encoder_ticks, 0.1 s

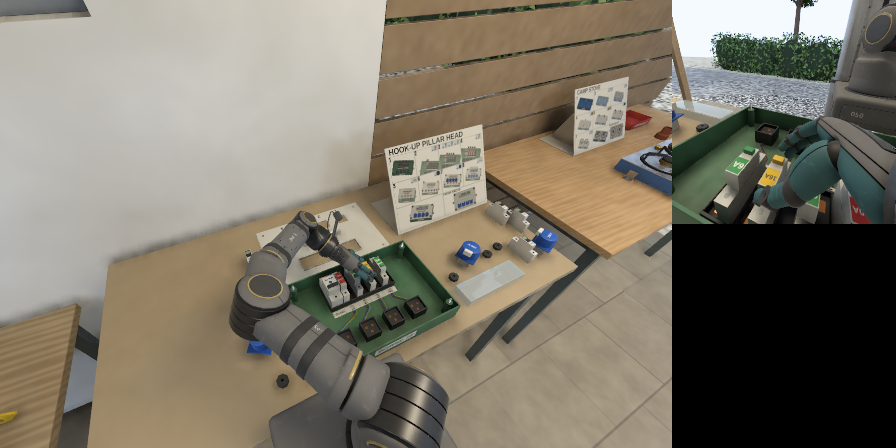R joints -38 80 -67 82 19 88 166, 412 -159 85, -8 -68 -73, -99 0 12, 50, tips 13 6 105, 17 69 106, 4 68 106. Torso joints 575. Base. Camera 14 124 731, 64 -30 -70, -43 -90 0
1614,2963,1290,2979,2266,3055,3933,50,13,6,105,17,69,106,4,68,106,575,0,0,2048

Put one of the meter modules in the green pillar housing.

1607,2942,1275,2987,2251,3066,3919,61,13,3,105,17,76,106,4,75,105,575,0,0,2048
